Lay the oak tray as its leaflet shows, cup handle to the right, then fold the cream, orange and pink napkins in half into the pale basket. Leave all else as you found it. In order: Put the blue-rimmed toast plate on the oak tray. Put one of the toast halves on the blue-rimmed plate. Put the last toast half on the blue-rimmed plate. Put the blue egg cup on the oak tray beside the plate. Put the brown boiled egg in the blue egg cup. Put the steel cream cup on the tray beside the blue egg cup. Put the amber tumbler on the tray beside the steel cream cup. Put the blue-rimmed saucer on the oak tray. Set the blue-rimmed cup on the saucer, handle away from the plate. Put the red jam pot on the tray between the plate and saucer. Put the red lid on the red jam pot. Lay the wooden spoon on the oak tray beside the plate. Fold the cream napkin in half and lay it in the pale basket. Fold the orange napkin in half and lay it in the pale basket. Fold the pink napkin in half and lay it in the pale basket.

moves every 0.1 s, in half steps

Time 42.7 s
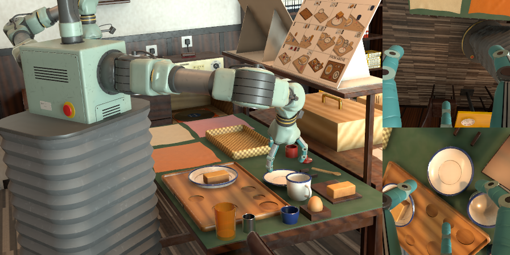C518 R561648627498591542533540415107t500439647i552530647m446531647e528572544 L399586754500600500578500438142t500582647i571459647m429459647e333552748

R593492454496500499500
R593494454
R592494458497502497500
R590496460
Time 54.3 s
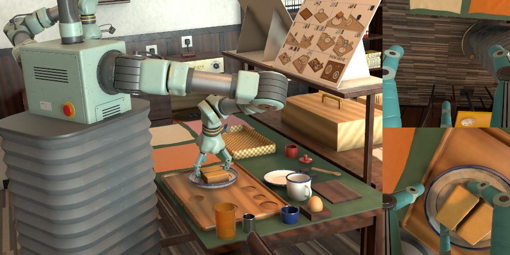C518 R504666659492595532531532411082t500451647i544521647m455521647e544585586 L399586754500600500578500438142t500582647i571459647m429459647e333552748

Rt500490500i507508500m494507500
Ri508509500m494508500
Ri507507500m494507500
Ri503503500m497503500
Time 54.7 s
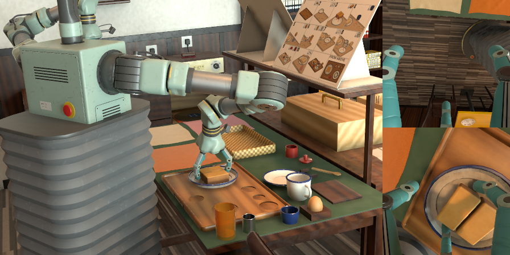C518 R504666659492595532531532411099t500442647i550528647m450528647e544585586 L399586754500600500578500438142t500582647i571459647m429459647e333552748

Ri501500500m499500500
hold
hold
Ri499500500
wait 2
R499494499 L500494497
R499484499e501482504 L500484497e503484500
R499468499e501466504 L499468499e503468500
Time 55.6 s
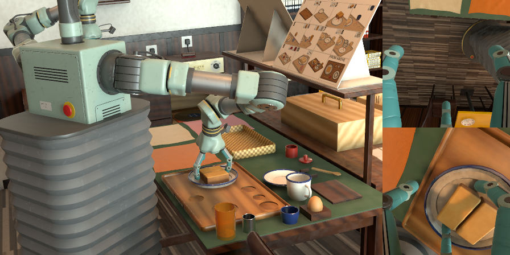C518 R504666659492595532531532411103t500441647i551530647m448530647e544584586 L399586754500600500578500438142t500582647i571459647m429459647e334552748

R499450499e501450504 L499450499e503452500
R499438499e501442501 L497438497e504442501
R499432499e501438501 L497432497e504438501
R500434497e501438501 L500434497e504438501
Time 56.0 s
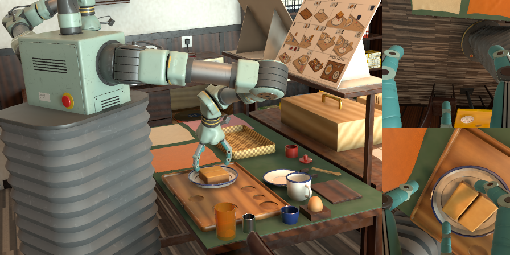C518 R504657659492595532531532411102t500441647i551530647m448530647e544576586 L399577754500600500578500438142t500582647i571459647m429459647e333543747

R499440499e500442503 L500438497e504442501
R499442499e500444503 L500440497e504442501
R499444499e500444503 L499442499e503444503
R499440499e500442503 L499440499e503442503
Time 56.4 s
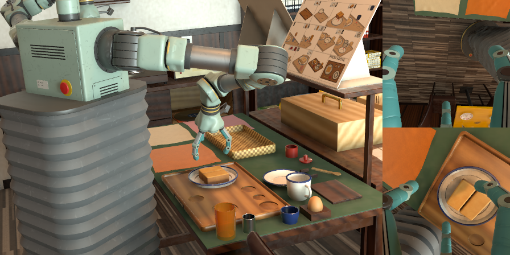C518 R504647659492595532531532411102t500441647i551530647m448530647e544566586 L399567754500600500578500438142t500582647i571459647m429459647e334534747

R499438499e500440503 L499438499e503440503
R499438499e500440503 L497438497e504440501
R499446499e500444506 L497446497e501446501
R500460497e500454506 L497462497e501458501
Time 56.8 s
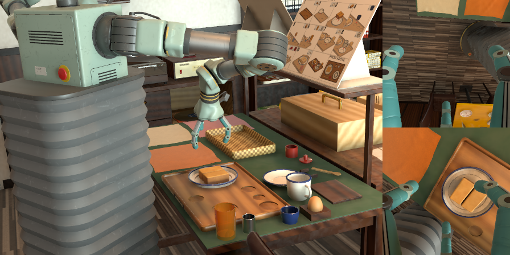C518 R504638659492595532531532411102t500441647i551530647m448530647e544557586 L399558754500600500578500438142t500582647i571459647m429459647e334524747

L499478499
hold
L500496497
hold
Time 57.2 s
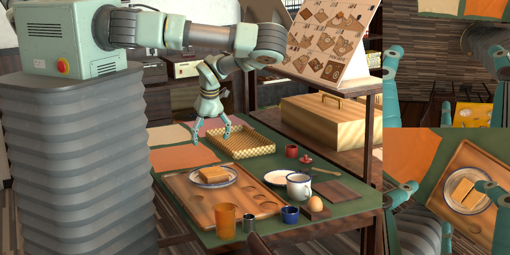C518 R504635659492595531531532411102t500441647i551530647m448530647e544553586 L399556754500600500578500438142t500582647i571459647m429459647e333521747

R499496499
hold
hold
R501498493500502500500t500509500i493496500m508496500
R507498484500504500500t500511500i491494500m510495500
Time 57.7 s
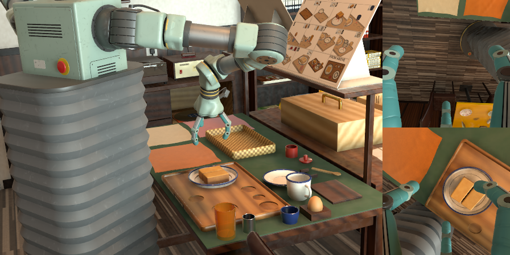C518 R504635659492595532531532410095t500445647i548528647m451528647e544553586 L399556754500600500578500438142t500582647i571459647m429459647e333521747

R515502470497510500500t500510500i491494500m510494500
R521504459496514501500t500506500i490494500m510494500
R531506446493520501500t500504500i496498500m504497500
R536508435492524503500t500504500i496498500m504498500
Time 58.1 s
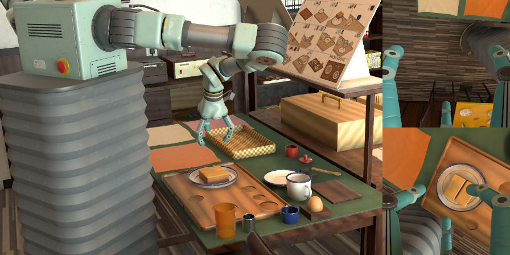C518 R508636653494595530523530408075t500454647i539523647m461522647e543553580 L399555754500600500578500438142t500582647i571459647m429459647e333521747

R545510423490528501500t500505500i497498500m503499500
R550512412489532503500t500502499i495497499m505498499
R555514405489534503500t500506499i491495498m509495498
R559514401487536504500t500502500i497498500m503498500
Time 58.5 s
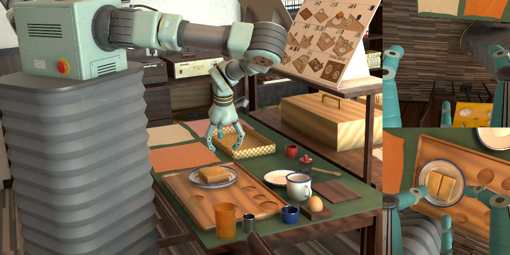C518 R516639639497597525506525403062t500459646i533519646m467519646e539551567 L399555754500600500578500438142t500582647i571459647m429459647e333521747

R559514398487536504500t500500501i502501500m498501500
R560514399489538503500m496502501
R560514399487538501500t500499500
R560516399487538501500
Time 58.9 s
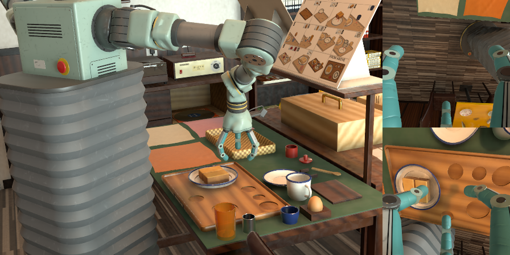C518 R526642623500598518485518403067t500458647i536521646m464521647e534547554 L399555754500600500578500438142t500582647i571459647m429459647e333521748

R560514399486536503500
R560514399487536504500
R559514398487538504500
R559516398489538503500
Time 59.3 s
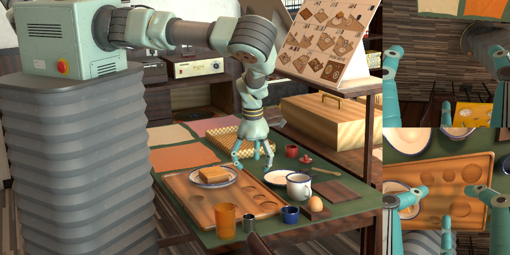C518 R537645607501599511465511407068t500458647i537521646m464521647e529544545 L399555754500600500578500438142t500582647i571459647m429459647e334521748

R557514402487536501500
R556514406487534501500
R550512415489534503500
R543512425489534503500
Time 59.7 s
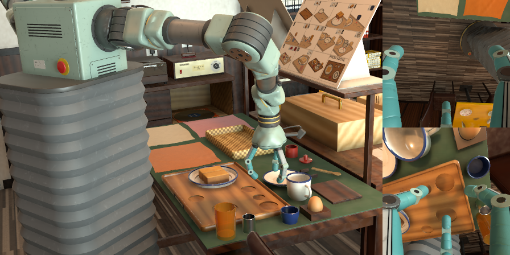C518 R546647592501600505448504415068t500458647i537521646m464521647e525542540 L399555754500600500578500438142t500582647i571459647m429459647e334521748

R538514433490530501500
R535518439493522501500
R532528445494516500500
R531536449497510500500
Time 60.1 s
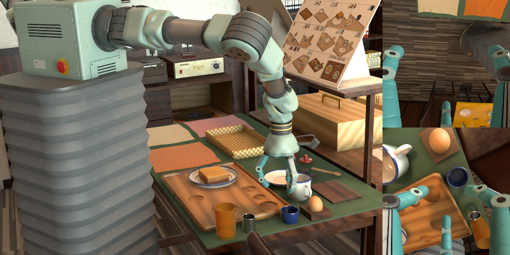C518 R551650583500600501438501422068t500458647i537521646m464521647e525542540 L399555754500600500578500438142t500582647i571459647m429459647e334521748

R525544457499508499500
R520546463500508500500
R514548474
R510546482
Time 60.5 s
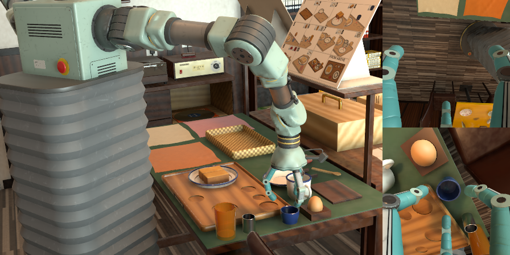C518 R556659577500600500434500425068t500458647i537521646m464521647e527544543 L399555754500600500578500438142t500582647i571459647m429459647e334521748

R504544490
R500540494
R499536499e520516528
R499530499
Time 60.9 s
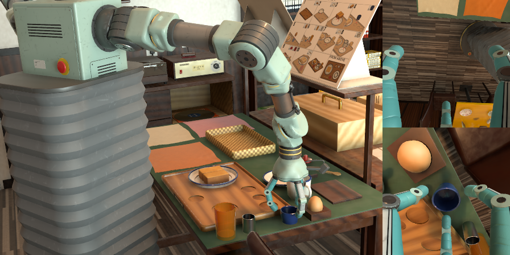C518 R556666576500600500434500425068t500458647i537521646m464521647e530547547 L399555754500600500578500438142t500582647i571459647m429459647e334521748

R500522500
R499518499
hold
R496506499
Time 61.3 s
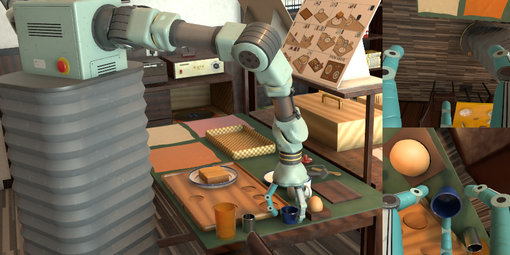C518 R556669576500600500434500425068t500458647i537521646m464521647e531549550 L399555754500600500578500438142t500582647i571459647m429459647e333521748

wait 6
R499496501
hold
hold
R497496500
hold
hold
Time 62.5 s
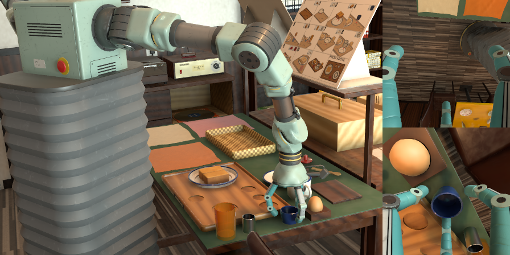C518 R556669576500600500434500425068t500458647i537521646m464521647e532549550 L399555754500600500578500438142t500582647i571459647m429459647e333521748

Rt500505500i496498500m504497500
Rt500512500i490494500m510494500
Rt500512500m510494500
Rt500512500i490494500m511494500
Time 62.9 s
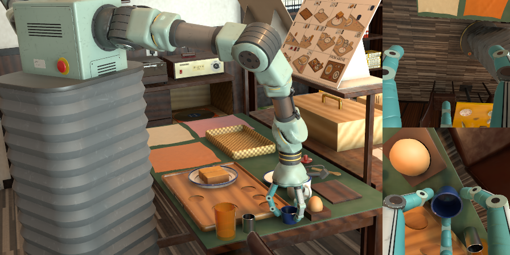C518 R556669576500600500434500425048t500469647i528516646m472516647e531549550 L399555754500600500578500438142t500582647i571459647m429459647e333521748

Rt500505500i495497500m505498500
Rt500501499i499500499m502499499
Rt500505498i493497498m507496497
Rt500509496i488493495m512493494
Rt500511496i486492495m514492494
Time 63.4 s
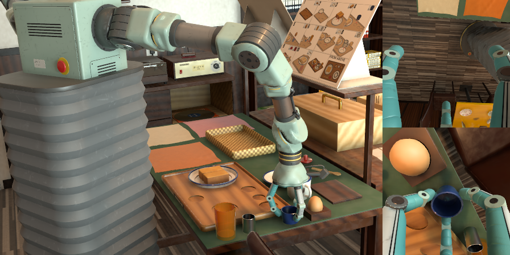C518 R556669576500600500434500425044t500471646i527516646m474515646e531549550 L399555754500600500578500438142t500582647i571459647m429459647e333521748

hold
hold
R497490500
R497482500
R497472500
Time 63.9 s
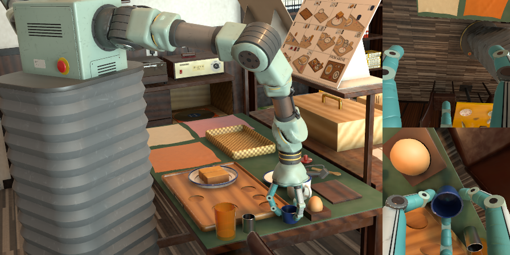C518 R556668576500600500434500425043t500471646i527515646m474515646e531549550 L399555754500600500578500438142t500582647i571459647m429459647e333521748

R497464500
R496454501
R496446507
R489450523
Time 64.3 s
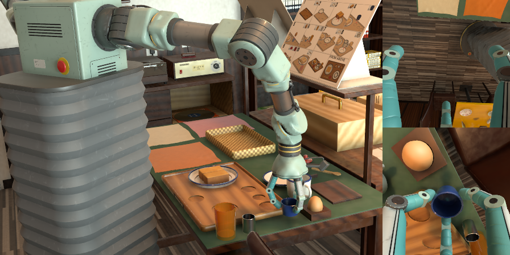C518 R556662576500600500434500425043t500471646i527515646m474515646e529546545 L399555754500600500578500438142t500582647i571459647m429459647e333521748

R479460541
R472474562
R467486571
R464494579
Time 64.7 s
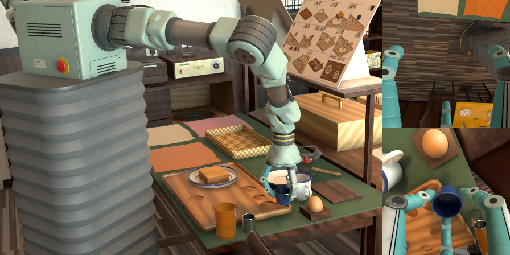C518 R552657584500600500434500425043t500471646i527515646m474515646e529545545 L399555754500600500578500438142t500582647i571459647m429459647e333521748

R462496581
R462496581
R464496579
R462498578
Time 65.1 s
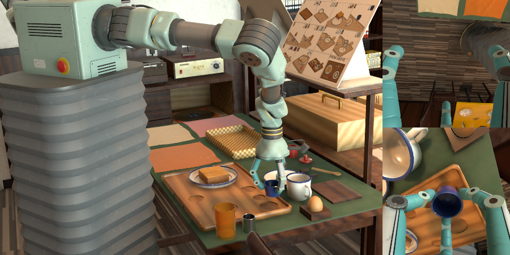C518 R547657597500600500434500425043t500471646i527515646m474515646e532547550 L399555754500600500578500438142t500582647i571459647m429459647e333521748

R464498579
R464498579
R464496579
R464500577
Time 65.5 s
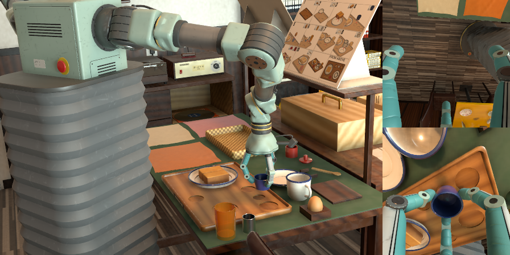C518 R541657610500600500434500425043t500471646i527515646m474515646e536551558 L399555754500600500578500438142t500582647i571459647m429459647e333521748

R465502572
R469508565
R472514557e519524561
R476518547e517518556
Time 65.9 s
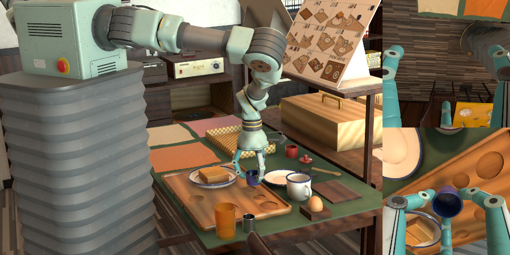C518 R536659621500600500434500425043t500471646i527515646m474515646e539555567 L399555754500600500578500438142t500582647i571459647m429459647e333521748

R480518537e513518549
R486516528
R489512520
hold
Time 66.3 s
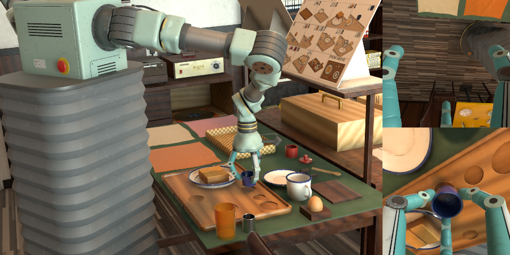C518 R533662627500600500434500425043t500471646i527515646m474515646e540557573 L399555754500600500578500438142t500582647i571459647m429459647e333521748

R496502504
hold
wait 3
R499502499
R499508499i486492495m513494496
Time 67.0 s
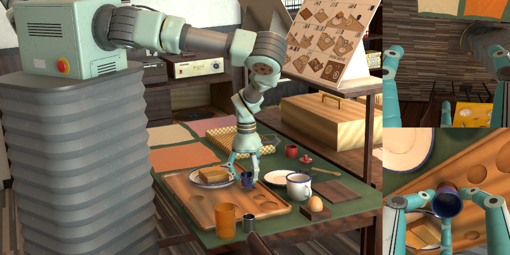C518 R533663627500600500434500425043t500471646i527515646m474515646e541558574 L399555754500600500578500438142t500582647i571459647m429459647e333521748

R499514499
R499516499
R499516501
R497514500
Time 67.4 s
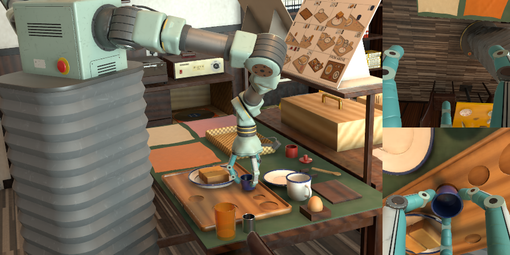C518 R533665627500600500434500425043t500472646i526515646m474515646e541559575 L399555754500600500578500438142t500582647i571459647m429459647e333521748

R499512499
R499508499
R499504499
hold
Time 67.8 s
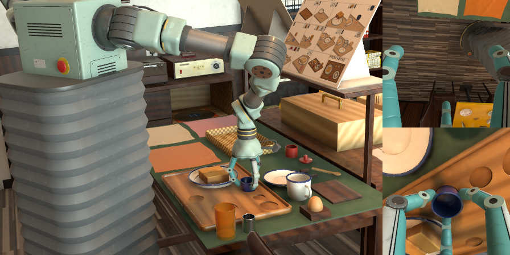C518 R533667627500600500434500425043t500472646i526515646m474515646e540560576 L399555754500600500578500438142t500582647i571459647m429459647e333521748

hold
Rt500507498i490494496m510495497
Rt500502499i496498499m504498499
Rt500499500i501500500m499500500
Rt500498500i502501500m498501500
Rt500497500i503502500m497502500
Rt500496500i503502500m496502500
Rt500492500i506504500m494504500
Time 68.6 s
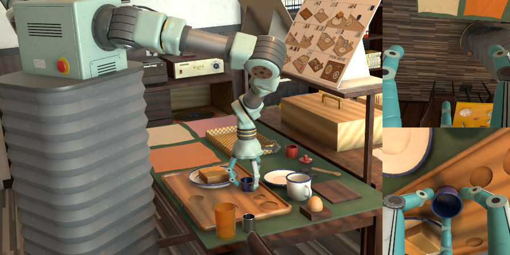C518 R533668627500600500434500425052t500467646i530517646m470517647e540561576 L399555754500600500578500438142t500582647i571459647m429459647e333521748

Ri504503500
hold
Ri501501500
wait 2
R499488499
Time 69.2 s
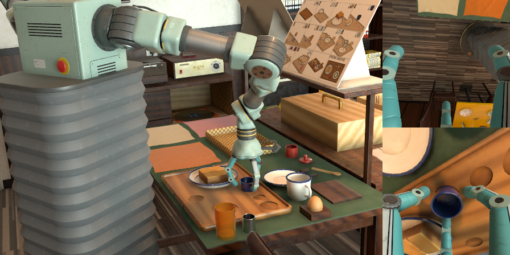C518 R533668627500600500434500425062t500461646i534520646m466520647e540561576 L399555754500600500578500438142t500582647i571459647m429459647e333521748

R499476499
R499460499
R501448496
R506442483
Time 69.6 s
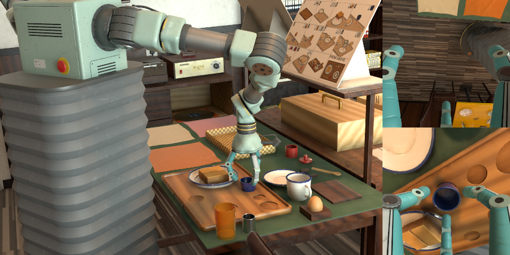C518 R533662627500600500434500425062t500461646i534520646m466520647e540558574 L399555754500600500578500438142t500582647i571459647m429459647e333521748

R514440466
R526450442
R536462423
R542474409
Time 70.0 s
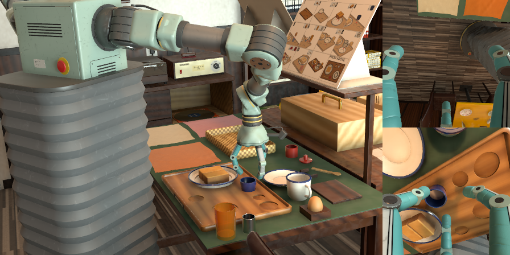C518 R537654618500600500434500425062t500461646i534520646m466520647e538552564 L399555754500600500578500438142t500582647i571459647m429459647e333521748

R546478405
R549480405
R550482406
R557484411
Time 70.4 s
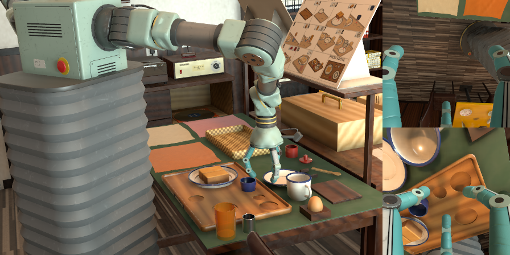C518 R546652604500600500434500425062t500461646i534520646m466520647e533547552 L399555754500600500578500438142t500582647i571459647m429459647e333521748

R565488418
R573494426
R579498434
R580502444
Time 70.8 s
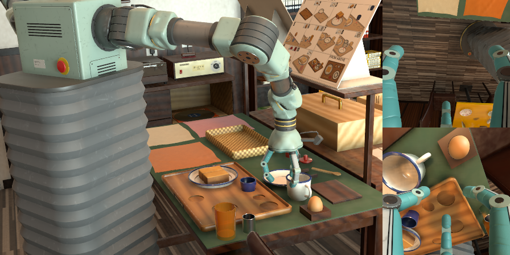C518 R558651592500600500434500425062t500461646i534520646m466520647e530545547 L399555754500600500578500438142t500582647i571459647m429459647e333521748

R579502451
R573506460
R569508464
R556520471
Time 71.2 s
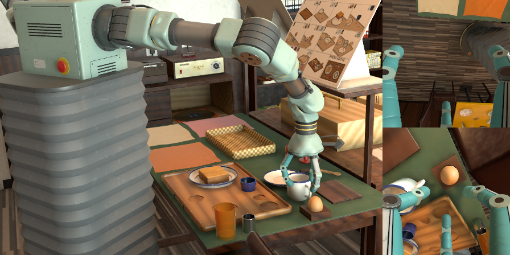C518 R570652586500600500434500425062t500461646i534520646m466520647e531546549 L399555754500600500578500438142t500582647i571459647m429459647e333521748

R544530476
R527542484
R514546491e519522538
R504546496
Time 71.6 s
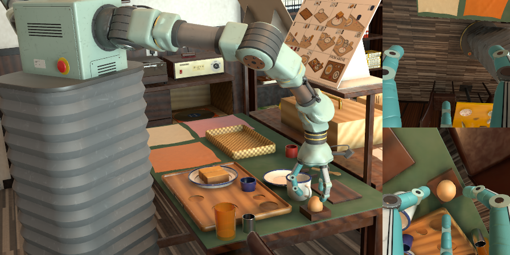C518 R575659583500600500434500425062t500461646i534520646m466520647e534549554 L399555754500600500578500438142t500582647i571459647m429459647e333521748

R501540499
R499534499
R497528500
R496522499
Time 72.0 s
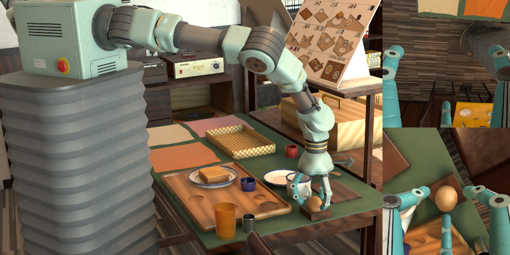C518 R575665583500600500434500425062t500461646i534520646m466520647e535553558 L399555754500600500578500438142t500582647i571459647m429459647e333521748

R497516500
R497510500
hold
hold
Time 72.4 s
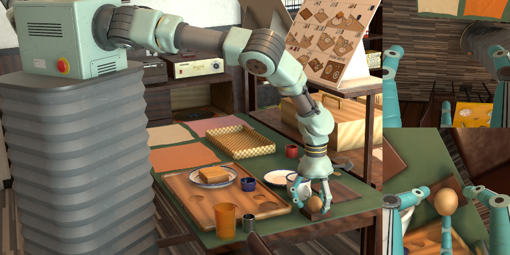C518 R575667583500600500434500425062t500461646i534520646m466520647e536554560 L399555754500600500578500438142t500582647i571459647m429459647e333521748

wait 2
Rt500507500i493496500m507496500
Rt500511500i490494500m510494500
Rt500511500m510494500
Rt500511500i490494500m510494500
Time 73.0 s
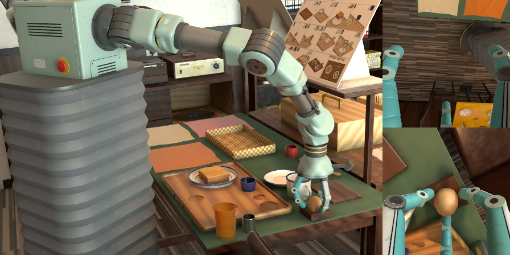C518 R575668583500600500434500425044t500470646i526515646m474515647e536554560 L399555754500600500578500438142t500582647i571459647m429459647e333521748

Rt500502500i497498499m504498499
Rt500504499i494496498m507496498
Rm505497498
Rt500506498i494496498m506497498
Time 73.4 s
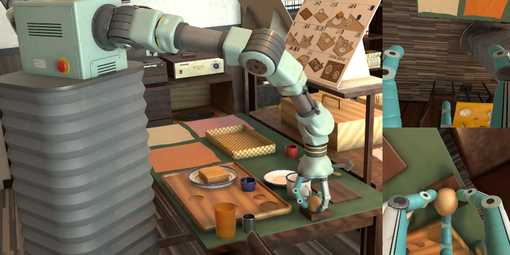C518 R575668583500600500434500425036t500473646i523513646m478513646e536554560 L399555754500600500578500438142t500582647i571459647m429459647e333521748

Rm505497498
hold
hold
R497492500
R497486500
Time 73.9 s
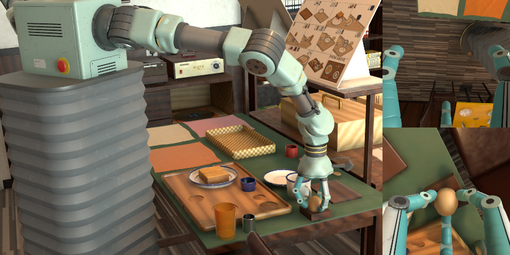C518 R575667583500600500434500425035t500474646i523513646m478513646e536554560 L399555754500600500578500438142t500582647i571459647m429459647e333521748

R499478499
R499472499
R499468499
R497464500
